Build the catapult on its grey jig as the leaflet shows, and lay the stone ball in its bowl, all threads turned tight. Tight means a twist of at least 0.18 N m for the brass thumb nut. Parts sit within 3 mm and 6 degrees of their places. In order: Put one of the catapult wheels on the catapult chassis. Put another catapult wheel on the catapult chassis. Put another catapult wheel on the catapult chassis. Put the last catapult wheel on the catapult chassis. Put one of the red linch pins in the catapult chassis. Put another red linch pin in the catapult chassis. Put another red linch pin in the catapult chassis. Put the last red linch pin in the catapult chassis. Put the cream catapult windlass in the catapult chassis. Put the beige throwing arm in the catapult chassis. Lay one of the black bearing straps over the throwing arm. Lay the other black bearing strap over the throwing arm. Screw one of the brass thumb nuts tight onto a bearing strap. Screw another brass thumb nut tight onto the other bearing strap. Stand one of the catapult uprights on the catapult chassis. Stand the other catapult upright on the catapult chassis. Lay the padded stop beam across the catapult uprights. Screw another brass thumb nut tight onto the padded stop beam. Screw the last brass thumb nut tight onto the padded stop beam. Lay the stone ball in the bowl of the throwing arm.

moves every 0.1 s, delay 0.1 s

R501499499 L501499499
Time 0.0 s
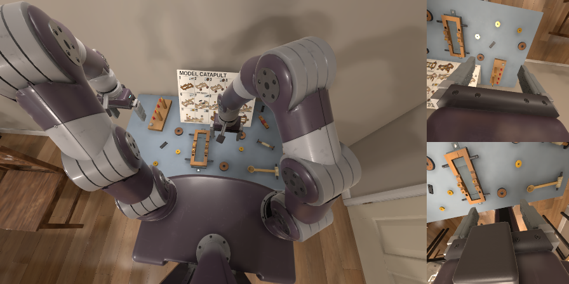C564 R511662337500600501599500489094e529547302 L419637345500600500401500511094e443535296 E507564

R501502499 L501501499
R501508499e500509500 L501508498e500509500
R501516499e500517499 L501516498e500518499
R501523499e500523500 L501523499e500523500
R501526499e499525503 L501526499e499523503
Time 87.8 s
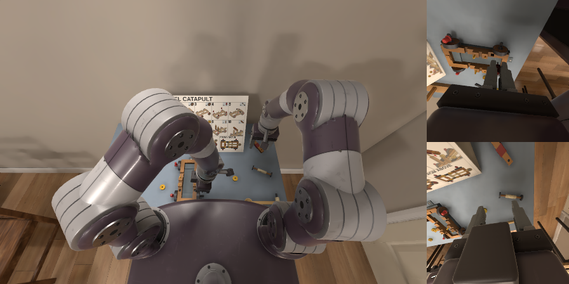C558 R549663350500600499600500490060e547555303 L486675306479598498502499400011e480551290 E500557

Re500499501 L502532496501490500500e518526513
L500520498
L499508499
L499502499
hold
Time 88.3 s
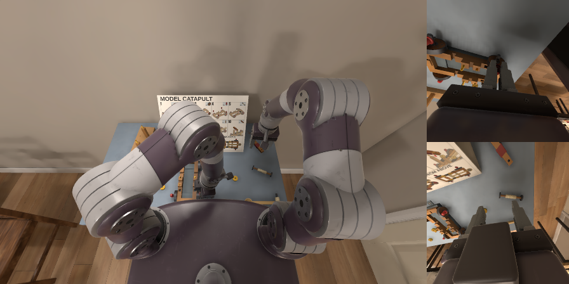C558 R549662350500600499600500490060e547554303 L487687305480598497514500401011e488563296 E500557

hold
L500500499
hold
L499500499
L499500499
L499500499
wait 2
L501501499501500500500
L502502500
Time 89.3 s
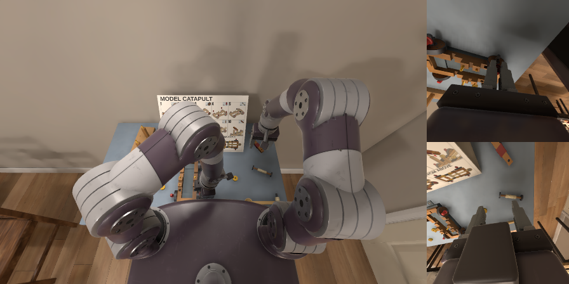C558 R549662350500600499600500490060e547554303 L487687304480598497514500401011e488563296 E500557

Re500499500 L501503500501500499500e497504496
L500504499e497505497
Re500499500 L499504499e498505498
Re500498501 L499504499e499505499
hold
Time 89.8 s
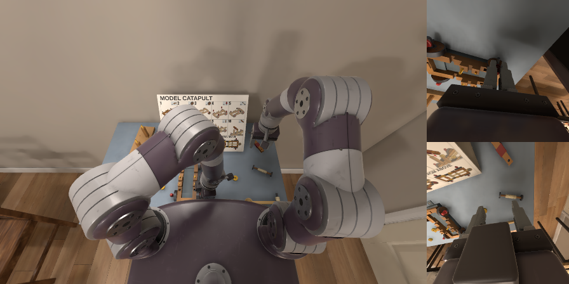C558 R549661350500600499600500490060e547553304 L488688305480598498515501401011e488564295 E500557

L500500500
hold
hold
L499502499
L499505499
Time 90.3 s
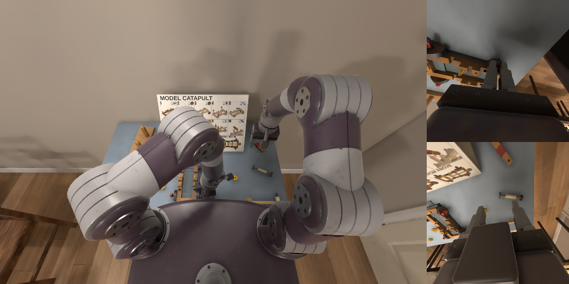C558 R549661350500600499600500490060e547552304 L488689305480598498515501401011e487565295 E500557

L500507499
L500506499
L499503499
L499500499500500500510
hold
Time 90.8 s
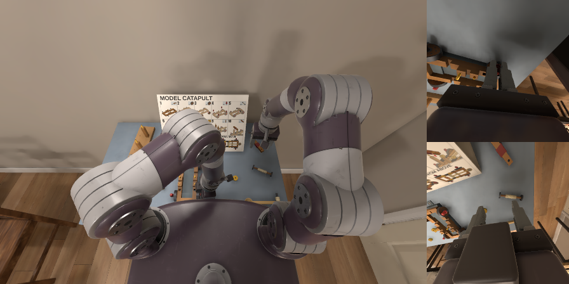C558 R549661350500600499600500490060e547552304 L488692305480598498515501401011e488568295 E500557

hold
hold
hold
hold
hold
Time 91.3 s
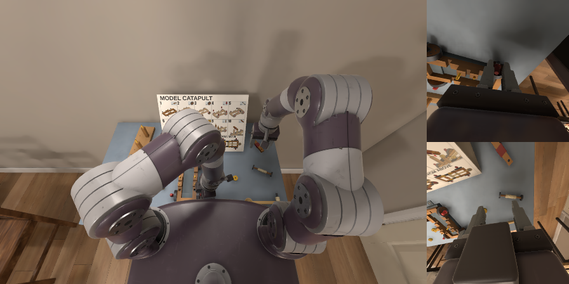C558 R549661350500600499600500490060e547552304 L488692305480598498515501401021e488568296 E500557

hold
hold
L499499500
hold
hold
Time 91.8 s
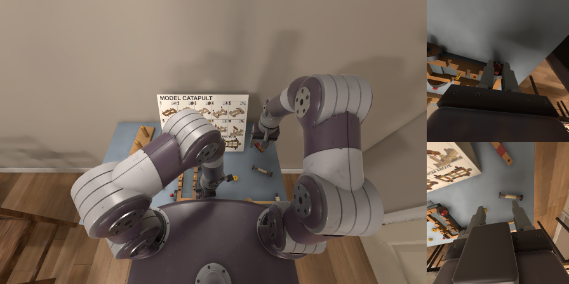C558 R549661350500600499600500490060e547552304 L488692305480598498515501401021e488568296 E500557

hold
R500502498500497500469 L501495499
R502506496500492500500 L502490499
R504512493500485500500 L502486499
R505517491501478500500 L501484500
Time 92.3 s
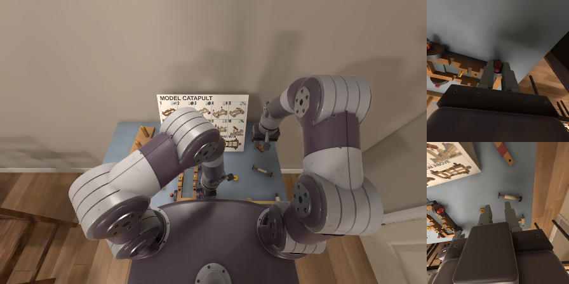C558 R549664349500600499600500499029e548553304 L488689305480598498515501401021e488566295 E500557

R507522490501472500500 L494482504501497500500
R508525488501468500500 L484482509502493499500
R508527488500466500500 L469484516503488498500
R508527488500466500500 L455486522503483497500
R508527488501466500500 L448487525503481497500
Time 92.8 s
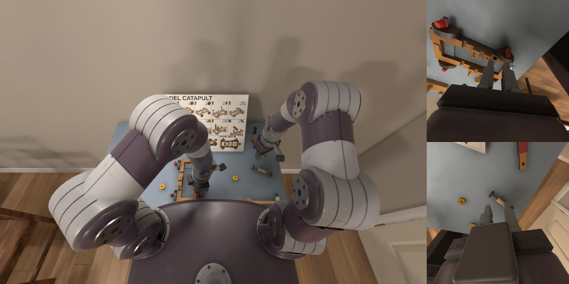C558 R554677344500600499585501553029e550559309 L479680310483599498528503404021e478558294 E500557

R508526488501467500500 L447487526504480498500
R508523488501471500500 L448487526504480498500
R507520490501475500500 L448486526503480498500
R505514493501482499500e503507504 L447486526503481498500e465495502
R502508495500489499500 L447486527503481499500
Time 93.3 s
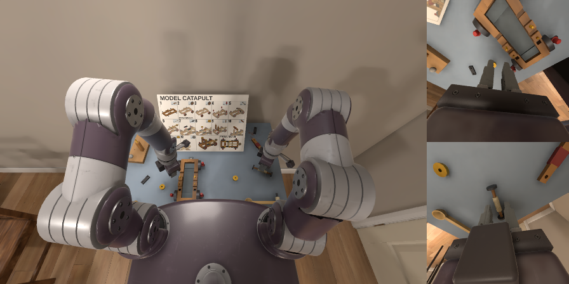C558 R558690338499600500546500589029e554567314 L451673324491600498561504421021e456552299 E500557

R500503497500495500500 L447486527503480499500
L446486527502480498500
L447486527502480498500
L448487527501480498500
L452488524501482498500
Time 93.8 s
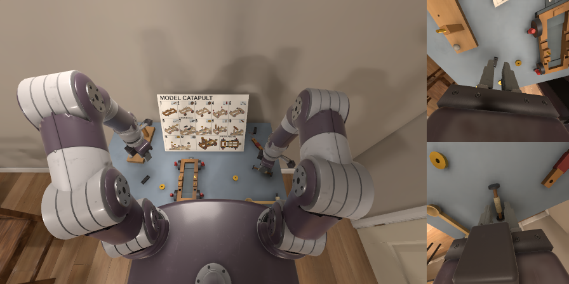C558 R558692337500600500539500592029e555569314 L422666339497600500586502449021e439551301 E500557

L458489521501485499500
L470492515501489500500
L481495509501493500500
L492498504
hold
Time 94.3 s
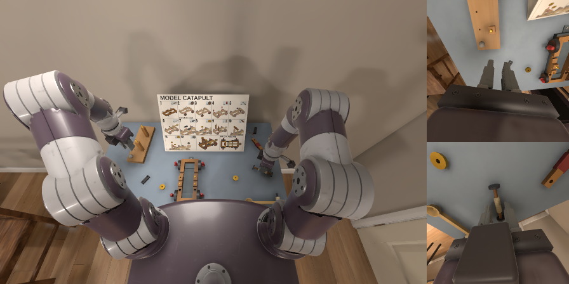C558 R559692337500600500540500592029e555569314 L405662347500600501595500468021e429554304 E500557

hold
L500499499500500500500
hold
hold
R502504499
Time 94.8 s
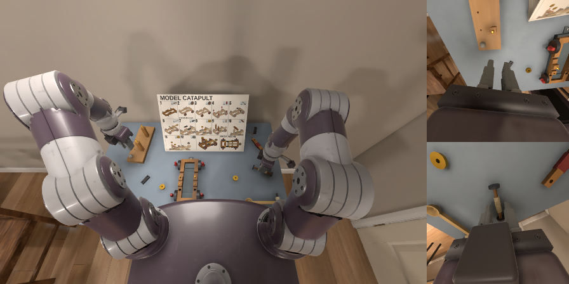C558 R558692337500600500540500592029e555569314 L405662347500600501595500468021e429554305 E500557

R504509498
R504512497
R502513498
R501512498
R500509499
